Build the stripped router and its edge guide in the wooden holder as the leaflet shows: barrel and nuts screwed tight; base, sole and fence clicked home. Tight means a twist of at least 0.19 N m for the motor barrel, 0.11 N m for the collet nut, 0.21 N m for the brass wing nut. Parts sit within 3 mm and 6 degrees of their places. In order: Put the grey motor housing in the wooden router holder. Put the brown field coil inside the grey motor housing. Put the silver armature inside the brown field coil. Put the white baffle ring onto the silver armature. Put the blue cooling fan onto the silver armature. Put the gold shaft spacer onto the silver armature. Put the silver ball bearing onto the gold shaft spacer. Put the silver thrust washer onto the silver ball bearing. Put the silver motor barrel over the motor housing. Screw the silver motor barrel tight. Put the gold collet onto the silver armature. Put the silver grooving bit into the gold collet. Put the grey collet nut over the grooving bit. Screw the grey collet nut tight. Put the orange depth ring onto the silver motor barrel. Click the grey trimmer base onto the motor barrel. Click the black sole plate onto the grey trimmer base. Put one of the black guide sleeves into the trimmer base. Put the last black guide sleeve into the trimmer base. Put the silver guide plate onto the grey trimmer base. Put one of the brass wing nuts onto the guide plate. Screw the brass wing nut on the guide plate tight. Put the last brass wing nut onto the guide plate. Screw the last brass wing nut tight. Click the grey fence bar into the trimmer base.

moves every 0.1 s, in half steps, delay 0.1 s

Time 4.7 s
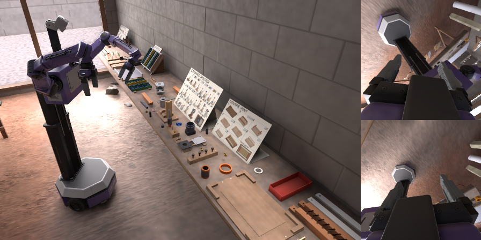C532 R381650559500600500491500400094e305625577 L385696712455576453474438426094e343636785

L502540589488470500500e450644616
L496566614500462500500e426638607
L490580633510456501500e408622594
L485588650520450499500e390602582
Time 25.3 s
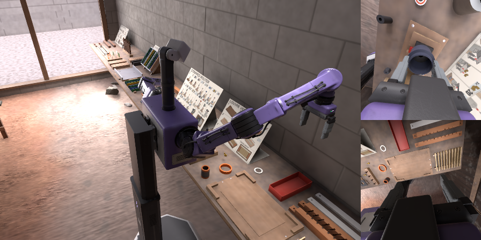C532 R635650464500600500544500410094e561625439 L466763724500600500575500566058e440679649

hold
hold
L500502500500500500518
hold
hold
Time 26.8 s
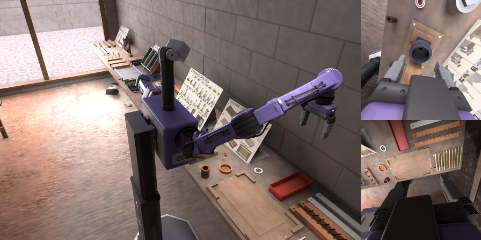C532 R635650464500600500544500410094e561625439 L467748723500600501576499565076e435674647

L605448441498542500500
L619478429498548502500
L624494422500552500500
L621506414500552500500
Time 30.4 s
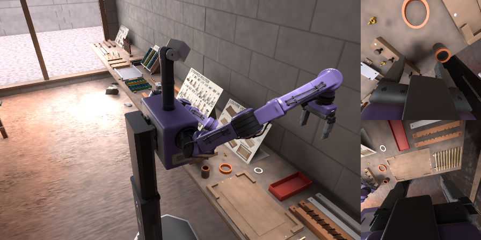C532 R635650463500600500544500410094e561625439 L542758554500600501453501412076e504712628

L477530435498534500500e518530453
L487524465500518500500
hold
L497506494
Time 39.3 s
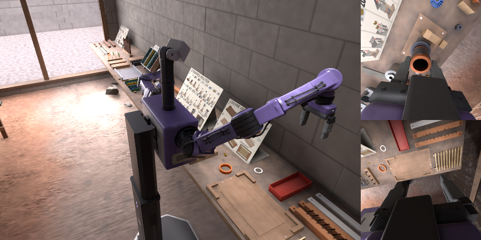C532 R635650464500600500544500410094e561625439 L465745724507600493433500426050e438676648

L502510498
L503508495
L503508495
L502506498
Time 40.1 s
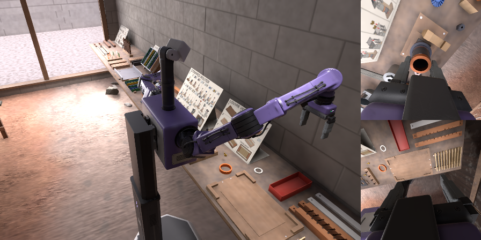C532 R635650464500600500544500410094e561625439 L465748724507600493433500426050e439677648

L503500495512500510500
L505500493512500510500
L505502493509500509500
L503504495
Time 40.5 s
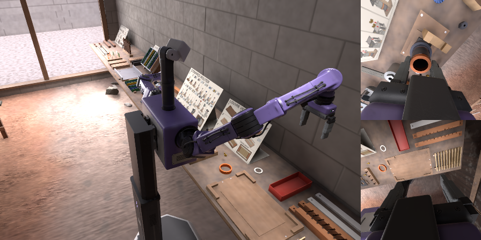C532 R635650464500600500544500410094e561625439 L465749724503600497433500426050e436675647

hold
hold
hold
hold
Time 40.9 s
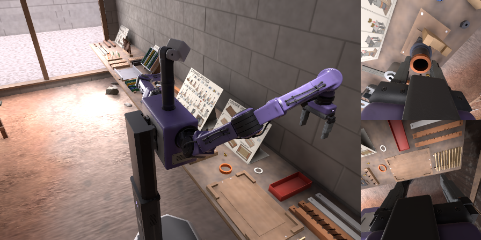C532 R635650464500600500544500410094e561625439 L466750723500600500433500426050e436675647

L500512498
L502528498
L500544498
L500550498
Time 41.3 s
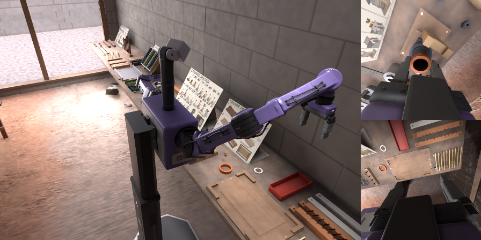C532 R635650464500600500544500410094e561625439 L466753723500600500433500426050e436675647

L500542498
L500530498
hold
hold
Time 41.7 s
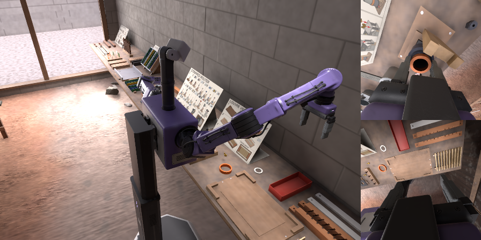C532 R635650464500600500544500410094e561625439 L466760723500600500433500426050e438677648

hold
L500498500
hold
hold
L500500500500500500517
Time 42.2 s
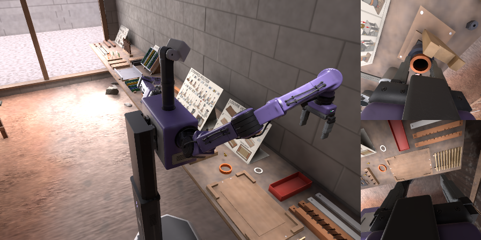C532 R635650464500600500544500410094e561625439 L466760723500600500433500426050e439678648

hold
hold
hold
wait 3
L500476498
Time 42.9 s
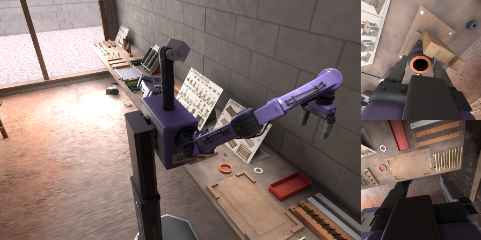C532 R635650464500600500544500410094e561625439 L466760723500600500433500426067e439678648

L500450498
L501414494
L502390484
L508386456
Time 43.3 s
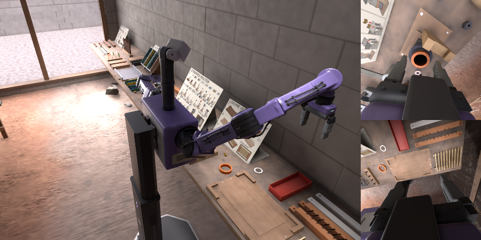C532 R635650464500600500544500410094e561625439 L466752723500600500433500426067e436676647

L513398423e425448456
L521426392e420440447
L524450369e421442440
L528470357
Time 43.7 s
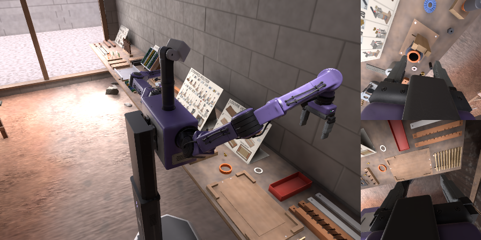C532 R635650464500600500544500410094e561625439 L468738714500600501433501426067e426669642

L529480350
L529484348
L529486348
L530486352
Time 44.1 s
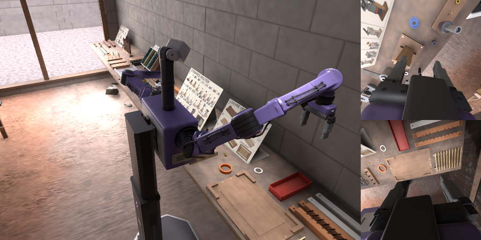C532 R635650464500600500544500410094e561625439 L473733688500600502433501426067e415661632

L527488361
L521502390
L515514423
L508518458
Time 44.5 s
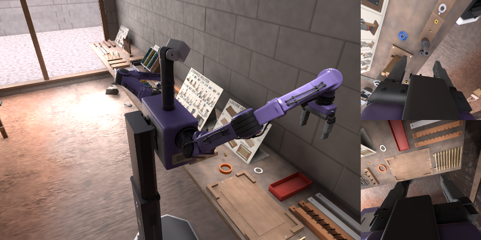C532 R635650463500600500544500410094e561625439 L477732668500600501433501426067e409656624

hold
hold
hold
hold
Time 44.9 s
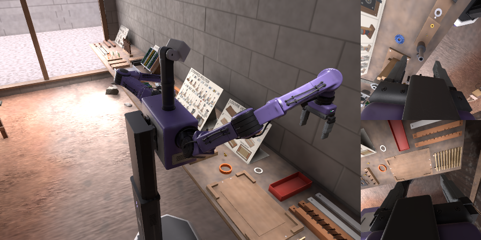C532 R635650464500600500544500410094e561625439 L477734665500600500433500426067e408656623

L500500498
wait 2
L500502500
L500502500
hold
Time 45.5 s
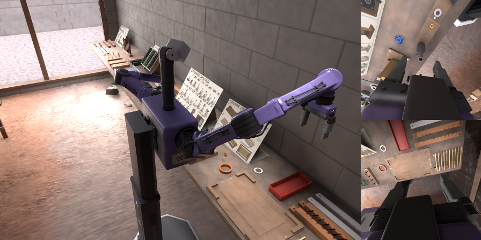C532 R635650464500600500544500410094e561625439 L477734665500600500433500426067e408656623

hold
L500516500500500500464
L500534500
L500554500
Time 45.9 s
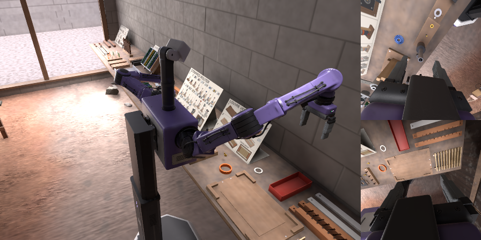C532 R635650463500600500544500410094e561625439 L477735665500600500433500426050e408656623

L500570500
L500578500e517508524
L500582500e518512526
L498572500
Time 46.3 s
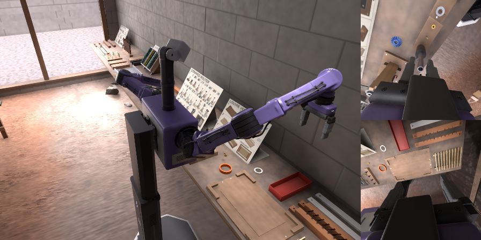C532 R635650464500600500544500410094e561625439 L477746665500600500433500426031e410658626

L500558500
L500536500
hold
hold
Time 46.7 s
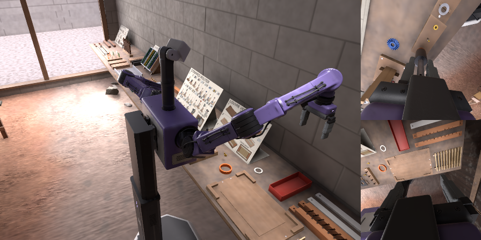C532 R635650464500600500544500410094e561625439 L477755665500600500433500426031e412660629

hold
hold
L500500500500500500469
hold
hold
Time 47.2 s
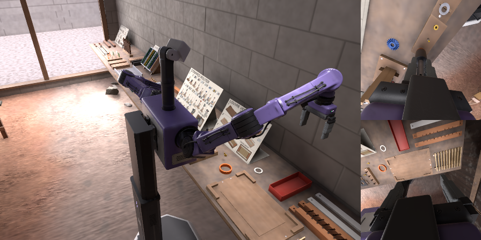C532 R635650463500600500544500410094e561625439 L477755665500600500433500426023e412660629

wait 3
L500478498
L500454500
L499422504
L497398508
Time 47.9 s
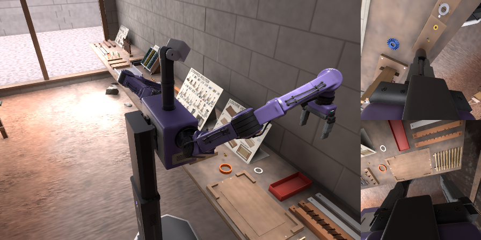C532 R635650464500600500544500410094e561625439 L477754665500600500433500426015e412659629

L497384521
L495378533
L489378554
L487380568
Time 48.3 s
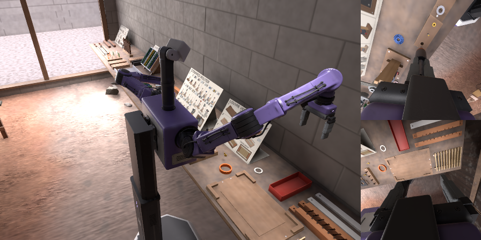C532 R635650463500600500544500410094e561625439 L477737667500600500433500426015e409656624

L484382585
L481388596
L479400608
L476414618
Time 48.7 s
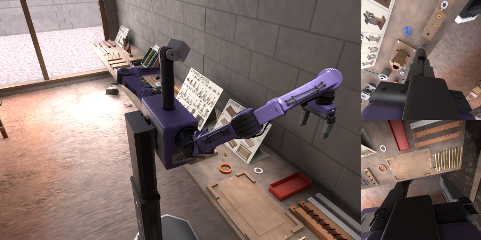C532 R635650464500600500544500410094e561625439 L474718679500600499433499426015e410655626

L476434631
L473452639
L472472645
L471494641
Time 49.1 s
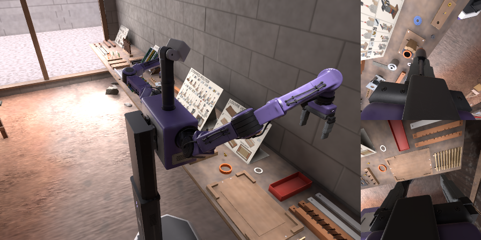C532 R635650464500600500544500410094e561625439 L471707697500600499433499426015e418658634

L474538619e582568563
L480578590e565562545
L487608554
L494618527
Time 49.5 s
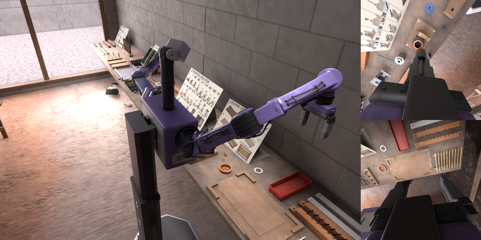C532 R635650464500600500544500410094e561625439 L467710720501600499433500426015e431668645

L497616508
L498608500
L498592498
L498574500
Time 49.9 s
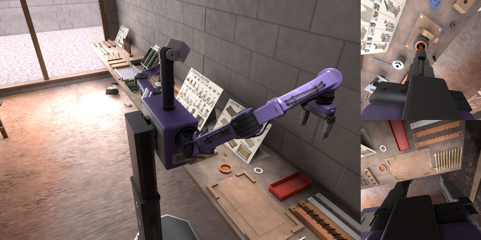C532 R635650464500600500544500410094e561625439 L466729723500600500433500426015e433672646

L498548500
L500524498
hold
hold
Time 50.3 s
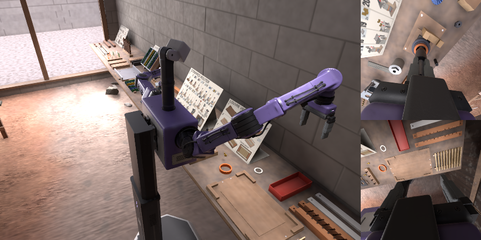C532 R635650464500600500544500410094e561625439 L466739723500600500433500426015e434673646

hold
hold
hold
hold
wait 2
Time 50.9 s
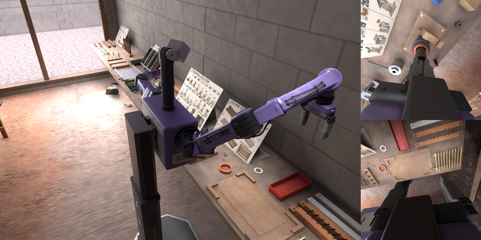C532 R635650464500600500544500410094e561625439 L466739723500600500433500426015e434673646

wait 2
L500500500
L500502500
L500504500
L500504498
L500504498
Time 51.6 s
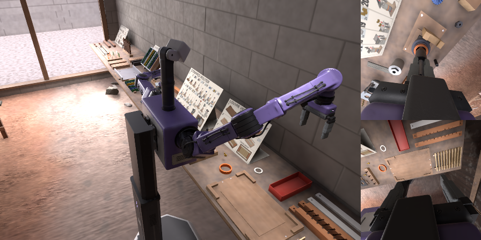C532 R635650464500600500544500410094e561625439 L466740723500600500433500426015e434673646

L500506498
L500508498
L500510498
L500512498
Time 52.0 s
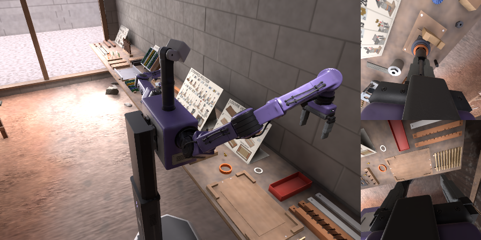C532 R635650464500600500544500410094e561625439 L466741723500600500433500426015e434673646

L500512498
L500512500
L500512500
L500512498
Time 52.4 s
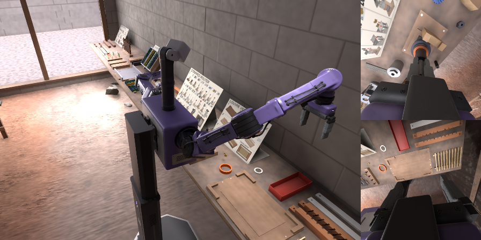C532 R635650464500600500544500410094e561625439 L466743723500600500433500426015e434674647

L500512498
L500512498
L500512498
L500512498
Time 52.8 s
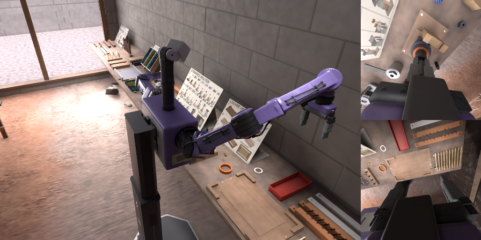C532 R635650464500600500544500410094e561625439 L466746723500600500433500426015e435674647

L500512498
L500512500
L500512500
L500512500
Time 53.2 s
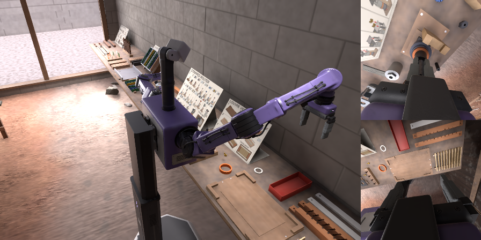C532 R635650464500600500544500410094e561625439 L466748723500600500433500426015e435675647

L500512498
L500510498
L500510498
L500512498
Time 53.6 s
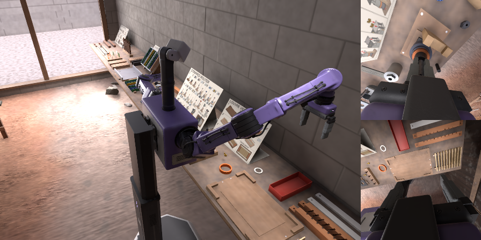C532 R635650464500600500544500410094e561625439 L466751723500600500433500426015e436675647

L500510498
L500508498
L500506500
L500506498
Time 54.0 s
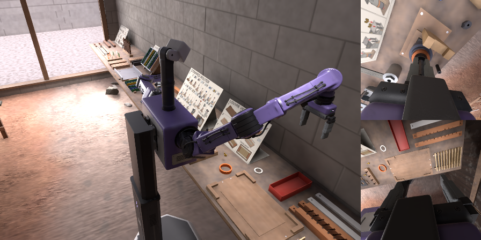C532 R635650464500600500544500410094e561625439 L466753723500600500433500426015e436676647

hold
hold
hold
L500500500500500500540
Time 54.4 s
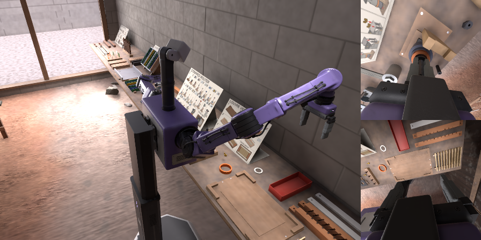C532 R635650464500600500544500410094e561625439 L466754723500600500433500426015e437676648

L500500500500500500540
L500500500500500500540
L500502500500500500524
hold
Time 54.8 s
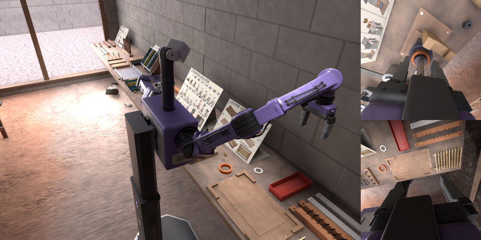C532 R635650463500600500544500410094e561625439 L466754723500600500433500426055e437676648

hold
hold
hold
L500476498
L500452500
